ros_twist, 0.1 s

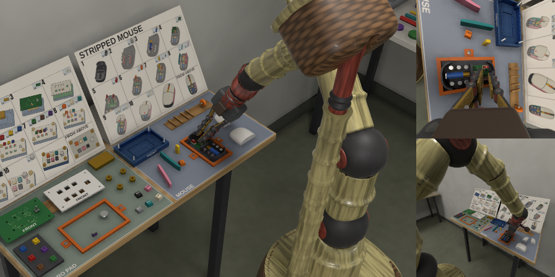R 605 -6 35, 34 32 -88, 90 15 40, 12. Base. Camera -556 874 1327, 59 -46 -67, -57 -82 6

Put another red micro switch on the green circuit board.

twist: {linear: {x: 0.000, y: 0.000, z: 0.000}, angular: {x: 0.00, y: 0.00, z: 0.00}}
gripper: {position: 0.027}
cmd_vel: {linear: {x: 0.000, y: 0.000}, angular: {z: 0.00}}
